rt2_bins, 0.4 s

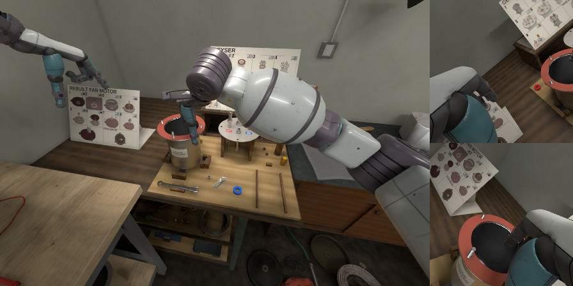R 676 194 252, 3 6 -100, 82 57 6, 77, tips 24 -9 153, 22 124 155, 9 54 93. L 628 502 380, 1 0 -100, -98 20 -1, 85, tips 22 14 152, 22 -129 153, 9 -54 93. Base. Head 11 40. Camera 227 16 579, 76 14 -64, 19 -98 0

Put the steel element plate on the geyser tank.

0 128 128 128 128 128 128 78 127 129 128 128 128 128 128 128 128 128 127 128 128 128 128 76 128 128 128 128 131 129 128 128 128 128 128 128 128 128
